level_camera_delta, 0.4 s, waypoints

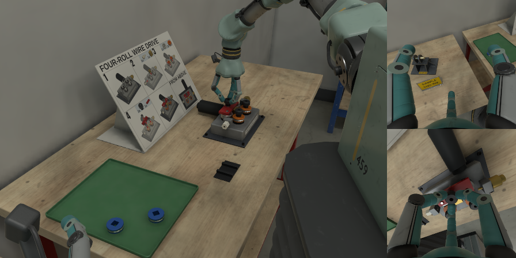R 120 519 1070, -1 100 0, 100 1 5, 21, tips 0 -18 145, 16 8 145, -17 10 146. L -175 319 209, -67 47 58, 46 -35 82, 142, tips 0 82 147, 71 -41 147, -71 -41 147. Base. Camera 624, 0 51 86, 100 0 0

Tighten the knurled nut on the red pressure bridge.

R501499501500493500509t500494500i505502500m496502500 L500500500500500500500 B500500500
